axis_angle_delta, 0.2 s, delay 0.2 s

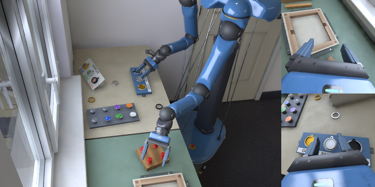R 421 -135 66, 80 3 -60, 4 -100 0, 58. L 671 551 119, 56 56 -60, 71 -71 0, 90. Base. Camera 1112 1255 1238, -34 -67 -65, -91 42 4

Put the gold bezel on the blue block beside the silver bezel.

right position: 0.0 -0.1 -0.3; rotation: -0.26 0.26 -0.93 1.4
left position: 0.0 0.0 0.0
base: 0.0 0.0 0.0
